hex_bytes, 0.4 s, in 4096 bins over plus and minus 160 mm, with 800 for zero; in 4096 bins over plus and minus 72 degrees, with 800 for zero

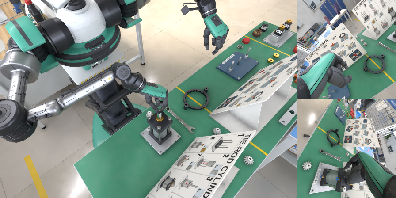R -4 583 388, 10 93 -35, 95 2 31, 0, tips 14 39 123, 16 60 125, 7 44 67, -10 40 60, -21 40 54. L 227 513 634, 1 100 -1, -57 1 82, 11, tips 15 -28 124, 15 -65 125, 6 -43 74, -10 -40 66, -22 -39 59. Base. Camera 733, -6 80 60, 100 8 0

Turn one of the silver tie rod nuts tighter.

8008178048BE8069EBFE97F67F780E80080080080280F7D980180B7E37FA80E7F0800800800800800800E38800800800800800800800800800800800800800800800800800800
